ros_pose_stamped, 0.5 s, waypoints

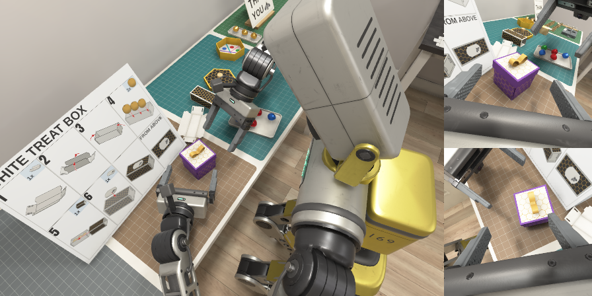R 335 -60 137, 27 55 -79, 88 -47 -3, 92. L 372 49 95, 23 -94 -26, -97 -24 0, 110. Base. Camera 163 343 721, 21 -52 -83, -93 -36 -2
right_pose: {position: {x: 0.3352, y: -0.0599, z: 0.1374}, orientation: {x: -0.814, y: -0.482, z: -0.271, w: 0.177}}
right_gripper: {position: 0.0918}
left_pose: {position: {x: 0.3720, y: 0.0490, z: 0.0950}, orientation: {x: 0.625, y: -0.489, z: 0.480, w: 0.375}}
left_gripper: {position: 0.1098}
base: {forward: 0.0000, left: 0.0000, turn_left: 0.000}

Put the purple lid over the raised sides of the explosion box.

finished: true
